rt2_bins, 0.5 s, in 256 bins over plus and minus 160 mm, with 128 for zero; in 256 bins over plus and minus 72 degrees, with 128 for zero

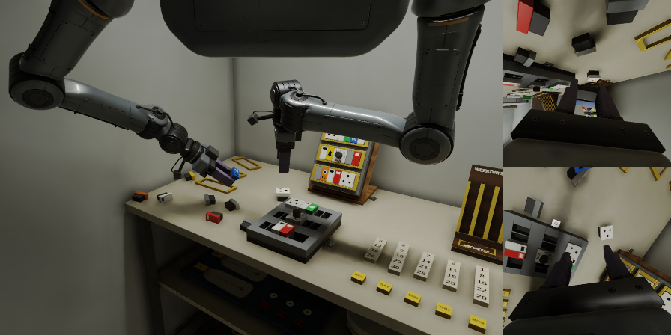R 358 -6 174, 25 2 -97, 96 10 25, 60. L 384 159 107, 26 -70 -66, 97 16 20, 35. Base. Camera -560 -12 500, 93 10 -35, 10 -99 -1

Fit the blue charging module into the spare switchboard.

0 151 167 145 129 116 159 93 145 54 158 73 97 142 188 128 128 128
